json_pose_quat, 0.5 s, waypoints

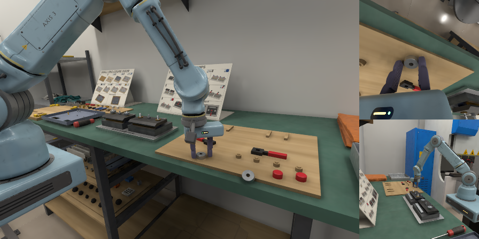R 362 -383 23, 1 -1 -100, -61 79 -1, 35. Base. Camera -61 -630 267, 79 55 -28, 56 -83 -6
{"arm": {"position": [0.362, -0.383, 0.023], "rotation": [0.001, -0.323, 0.946, -0.007], "gripper": 0.035}, "base": [0.000, 0.000, 0.000]}

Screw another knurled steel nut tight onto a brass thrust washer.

{"arm": {"position": [0.361, -0.383, 0.023], "gripper": 0.022}}
